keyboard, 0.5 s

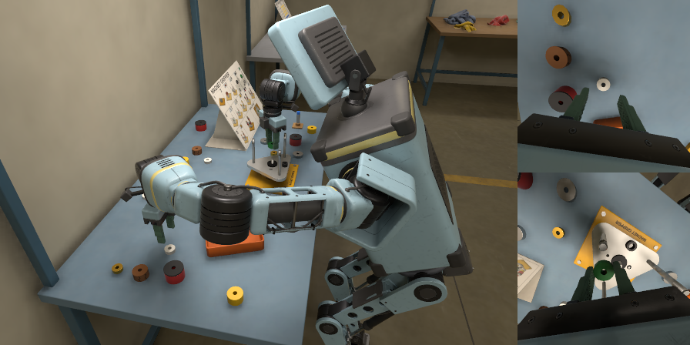R 44 642 1152, 1 100 1, 51 0 -86, 34. L -273 696 739, 0 100 0, 22 0 98, 52. Base. Camera 774, -1 56 83, 100 1 0

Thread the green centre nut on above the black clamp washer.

R> a1 f19 s32 q5 x10 L> s1
